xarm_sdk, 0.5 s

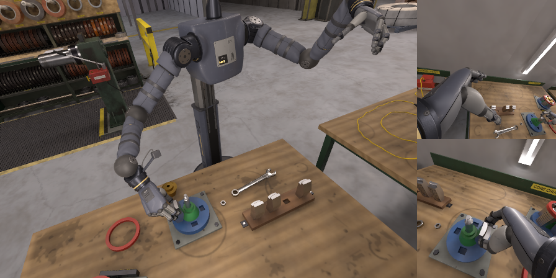R 460 -558 102, 11 43 -89, 97 -25 0, 30, tips 15 24 124, 23 70 125, 6 70 125, -10 43 56, -22 42 51. L 616 96 516, -4 -80 -59, -100 7 -2, 96, tips 15 12 123, 21 -106 124, 4 -106 125, -13 -107 122, -28 -104 102. Camera 886 -656 722, -65 42 -63, 61 79 -10
right.set_servo_cartesian([460.0, -557.6, 102.4, 180.0, -26.7, 75.5])
right.set_gripper_position(269)
right.move_thumb(15.2, 24.4, 124.3)
right.move_index(23.0, 69.8, 125.1)
right.move_middle(6.3, 69.6, 125.0)
right.move_ring(-10.1, 43.2, 55.9)
right.move_little(-21.8, 42.0, 50.9)
left.set_servo_cartesian([616.1, 95.7, 515.7, -178.0, -53.5, -95.4])
left.set_gripper_position(850)
left.move_thumb(15.0, 12.0, 123.1)
left.move_index(21.1, -105.6, 124.2)
left.move_middle(4.0, -106.2, 125.3)
left.move_ring(-12.6, -106.9, 121.5)
left.move_little(-28.1, -104.4, 102.2)

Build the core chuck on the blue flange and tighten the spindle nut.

right.set_servo_cartesian([459.2, -558.0, 103.0, 180.0, -26.7, 75.5])
right.set_gripper_position(290)
right.move_thumb(15.2, 22.6, 124.2)
right.move_index(22.8, 71.8, 125.0)
right.move_middle(6.0, 71.6, 125.1)
right.move_ring(-10.3, 42.6, 56.2)
right.move_little(-21.3, 41.7, 51.2)
left.set_servo_cartesian([616.1, 96.2, 515.6, -177.9, -53.5, -95.4])
